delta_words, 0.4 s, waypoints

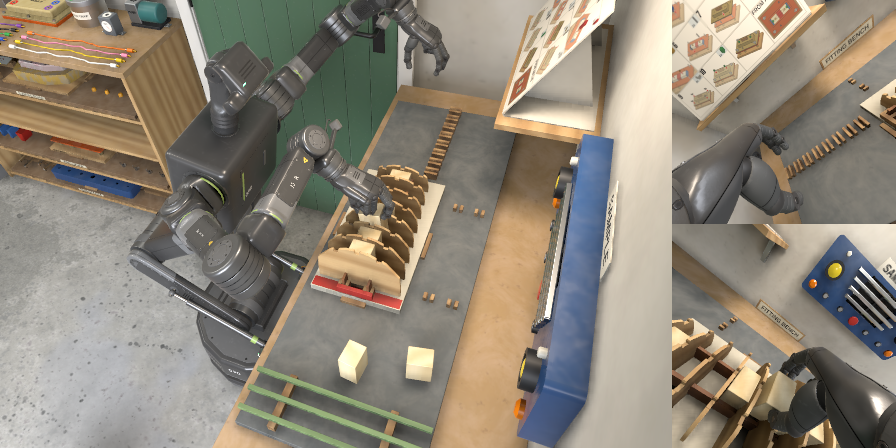R 13 903 803, 12 99 -4, 93 -13 -35, 47, tips 14 16 124, 24 78 125, 6 78 125, -10 43 56, -22 42 51. L 174 828 1244, 0 100 4, -93 -2 37, 62, tips 15 -8 124, 24 -85 126, 7 -85 126, -10 -40 66, -21 -39 59. Base. Camera 1071, -6 76 65, 100 8 0

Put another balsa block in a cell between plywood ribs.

R left 4 down 10 away 2 tipleft 1 close 15t500512498i499494499m501494499r500500500l501499501 L right 0 open 1t500500500i500500500m500500500r500500499l500500500 B500500500
